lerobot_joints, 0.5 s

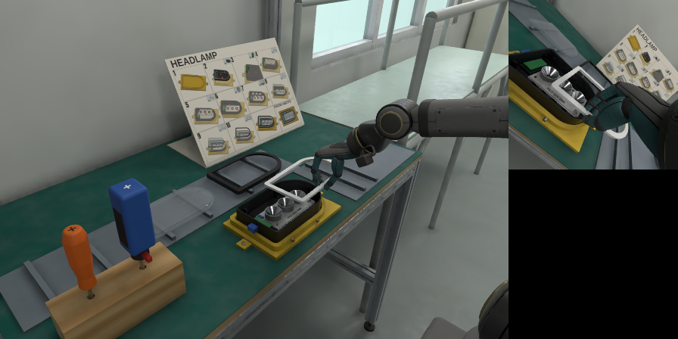R joints 105 46 89 114 -44 32 0, 468 -174 72, 8 7 -99, 100 1 8, 4, tips 12 31 104, 20 48 105, 5 48 105. Torso joints 419. Base. Camera 115 421 507, 59 -63 -51, -73 -69 1
{"j1.pos": 105.1, "j2.pos": 45.5, "j3.pos": 89.5, "j4.pos": 114.1, "j5.pos": -43.8, "j6.pos": 31.5, "j7.pos": -0.3, "grip.pos": 5, "thumb_x.pos": 12.5, "thumb_y.pos": 31.5, "thumb_z.pos": 103.9, "index_x.pos": 20.1, "index_y.pos": 47.9, "index_z.pos": 105.2, "middle_x.pos": 5.3, "middle_y.pos": 48.0, "middle_z.pos": 104.9, "t1.pos": 418.9, "forward.pos": 0.0, "left.pos": 0.0, "turn_left.pos": 0.0}

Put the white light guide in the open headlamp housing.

{"j1.pos": 108.0, "j2.pos": 31.5, "j3.pos": 95.8, "j4.pos": 126.3, "j5.pos": -42.2, "j6.pos": 19.0, "j7.pos": 13.2, "grip.pos": 0, "thumb_x.pos": 14.6, "thumb_y.pos": 46.9, "thumb_z.pos": 97.9, "index_x.pos": 18.5, "index_y.pos": 39.9, "index_z.pos": 102.2, "middle_x.pos": 4.7, "middle_y.pos": 39.9, "middle_z.pos": 100.6, "t1.pos": 418.9, "forward.pos": -0.2, "left.pos": -0.3, "turn_left.pos": 0.0}
